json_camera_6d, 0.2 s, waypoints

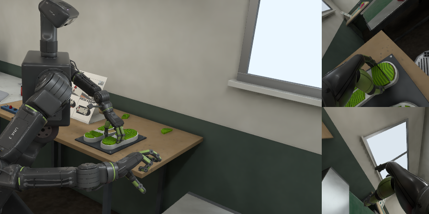R -37 224 1142, 74 54 40, 40 -83 39, 96, tips 15 -11 123, 24 102 125, 7 104 125, -10 40 66, -22 39 60. L -246 162 1753, -11 95 29, -84 -24 49, 66, tips 16 -6 125, 24 -86 126, 6 -87 125, -10 -43 56, -22 -42 51. Base. Camera 1545, 9 -95 -30
{"right": {"position": [-0.037, 0.224, 1.142], "rotation": [-0.539, 0.130, 0.832, 0.397, -0.832, 0.388], "gripper": 0.096, "thumb": [0.015, -0.011, 0.123], "index": [0.024, 0.102, 0.125], "middle": [0.007, 0.104, 0.125], "ring": [-0.010, 0.040, 0.066], "little": [-0.022, 0.039, 0.060]}, "left": {"position": [-0.246, 0.162, 1.753], "rotation": [-0.540, 0.185, -0.821, -0.835, -0.241, 0.494], "gripper": 0.066, "thumb": [0.016, -0.006, 0.125], "index": [0.024, -0.086, 0.126], "middle": [0.006, -0.087, 0.125], "ring": [-0.010, -0.043, 0.056], "little": [-0.022, -0.042, 0.051]}, "base": [0.000, 0.000, 0.000]}

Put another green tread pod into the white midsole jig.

{"right": {"position": [-0.036, 0.224, 1.142], "rotation": [-0.539, 0.129, 0.832, 0.398, -0.831, 0.388], "gripper": 0.096, "thumb": [0.015, -0.011, 0.123], "index": [0.024, 0.103, 0.125], "middle": [0.006, 0.105, 0.125], "ring": [-0.010, 0.040, 0.066], "little": [-0.021, 0.040, 0.059]}, "left": {"position": [-0.246, 0.161, 1.753], "rotation": [-0.539, 0.185, -0.822, -0.835, -0.245, 0.492], "gripper": 0.070, "thumb": [0.016, -0.003, 0.125], "index": [0.024, -0.090, 0.126], "middle": [0.006, -0.090, 0.125], "ring": [-0.010, -0.043, 0.056], "little": [-0.021, -0.042, 0.051]}, "base": [0.000, 0.000, 0.000]}
